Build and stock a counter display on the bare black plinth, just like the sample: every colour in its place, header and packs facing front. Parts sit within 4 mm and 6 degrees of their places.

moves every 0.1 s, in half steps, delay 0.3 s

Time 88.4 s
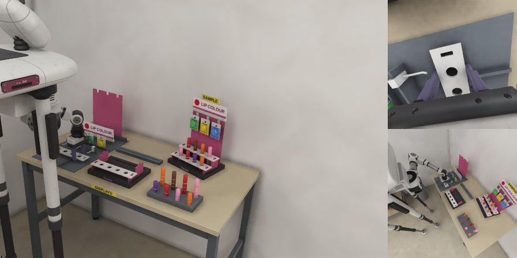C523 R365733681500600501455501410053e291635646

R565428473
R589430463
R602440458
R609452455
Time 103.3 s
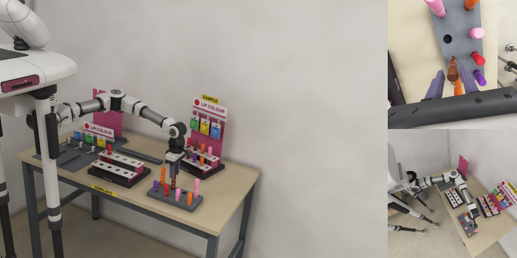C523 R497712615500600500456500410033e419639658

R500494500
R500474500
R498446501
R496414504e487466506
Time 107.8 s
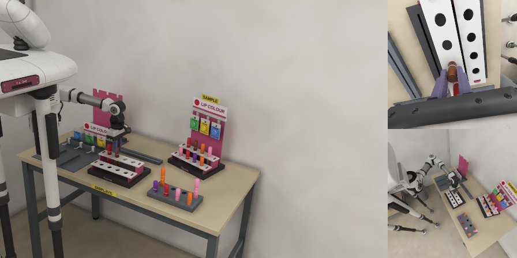C523 R422708658500600500455500411020e333640676

R500462500
R507446496
R522444487
R550454471
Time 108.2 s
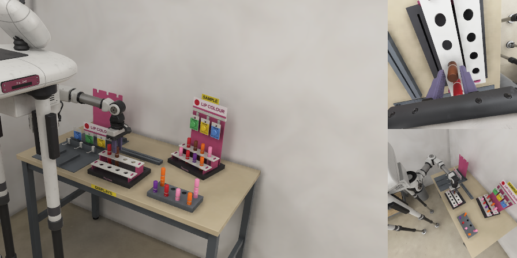C523 R422707658500600500455500411032e333640676

R583468452500498500500
R606480439500498500503e630492518
R615490430500500500500
R617496429
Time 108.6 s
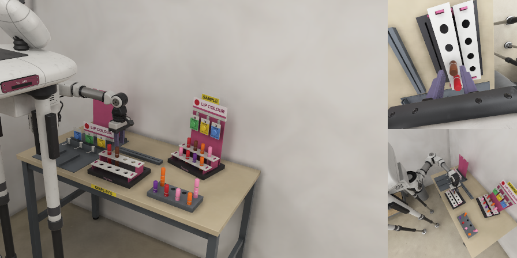C523 R425697657500600500455500411032e338634677

R617498429
R617502429
R617508429
R611518436
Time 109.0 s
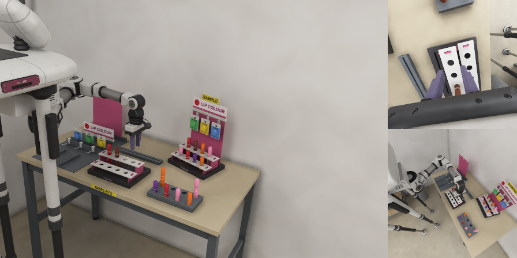C523 R450693642500600500455500411035e367632679

R600530444
R572542460
R539548479
R513540494502500499500
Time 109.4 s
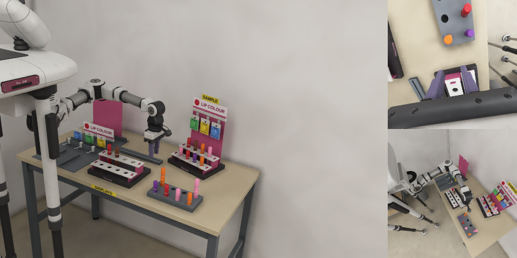C523 R474695627500600500455500411035e395633672

R503522501
hold
hold
hold
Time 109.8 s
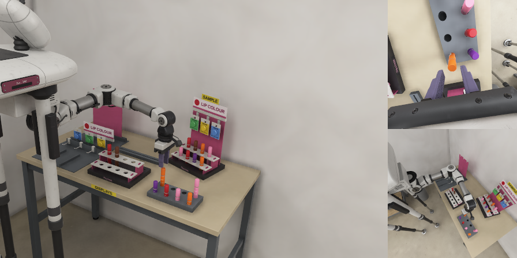C523 R484703621500600500455500410035e406637667

R500518500499500498500
R500538500
R500544500
R500536500500500500465
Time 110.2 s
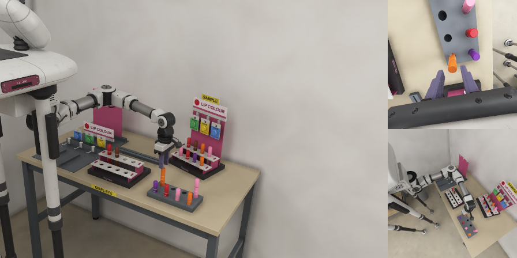C523 R484704621500600501455501410035e406637667

R500520500
hold
hold
hold
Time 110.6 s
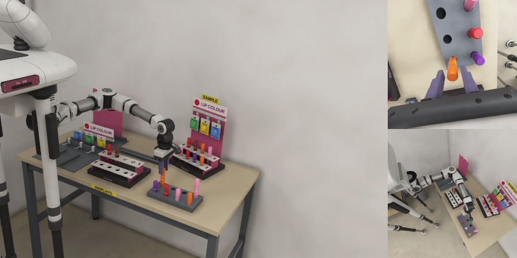C523 R484712621501600500455501411034e406641667

hold
R500496500
R500476500
R498454501e493484504
R488438508
R475436517
